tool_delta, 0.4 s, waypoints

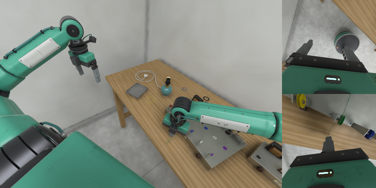R 161 562 292, 0 100 -1, 84 0 -54, 0. L -253 322 470, 0 100 0, 86 0 -52, 110. Base. Camera 605, 0 69 73, 100 0 0

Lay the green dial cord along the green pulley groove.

R454482416501501555501 L500500500500500500500 B500500500
